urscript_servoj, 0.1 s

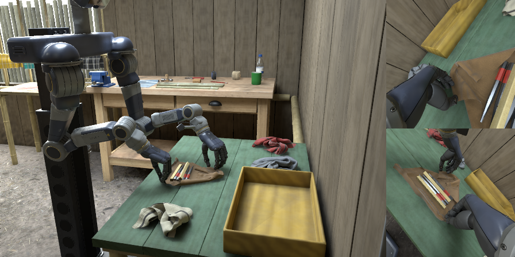R joints 36 -24 -42 123 -3 -68 -22, 356 -93 31, 3 1 -100, 94 34 3, 0, tips 13 44 125, 21 53 126, 4 48 126, -13 47 122, -28 49 109. L joints 0 16 -14 92 12 -69 -13, 515 69 23, 3 -1 -100, -88 47 -3, 25, tips 15 -27 124, 21 -66 125, 4 -67 125, -13 -69 122, -28 -71 110. Torso joints 570. Base. Camera 776 -1149 580, -26 92 -30, 97 26 -2
servoj([0.6264, -0.4274, -0.7340, 2.1533, -0.0462, -1.1809, -0.3783]) # right
rq_move(255) # right
set_thumb([0.013, 0.044, 0.125]) # right
set_index([0.021, 0.053, 0.126]) # right
set_middle([0.004, 0.048, 0.126]) # right
set_ring([-0.013, 0.047, 0.122]) # right
set_little([-0.028, 0.049, 0.109]) # right
servoj([-0.0085, 0.2830, -0.2499, 1.6046, 0.2164, -1.2125, -0.2220]) # left
rq_move(188) # left
set_thumb([0.015, -0.027, 0.124]) # left
set_index([0.021, -0.066, 0.125]) # left
set_middle([0.004, -0.067, 0.125]) # left
set_ring([-0.013, -0.069, 0.122]) # left
set_little([-0.028, -0.071, 0.110]) # left
set_torso([0.570])
set_base([0.000, 0.000, 0.0000])

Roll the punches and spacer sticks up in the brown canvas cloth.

set_thumb([0.018, 0.073, 0.112]) # right
set_index([0.019, 0.033, 0.118]) # right
set_middle([0.005, 0.040, 0.122]) # right
servoj([-0.0071, 0.2740, -0.2495, 1.5914, 0.2168, -1.1909, -0.2288]) # left
rq_move(179) # left
set_thumb([0.015, -0.025, 0.124]) # left
set_index([0.021, -0.068, 0.125]) # left
set_middle([0.004, -0.069, 0.125]) # left
set_little([-0.028, -0.072, 0.110]) # left
set_base([0.000, 0.000, 0.0001])
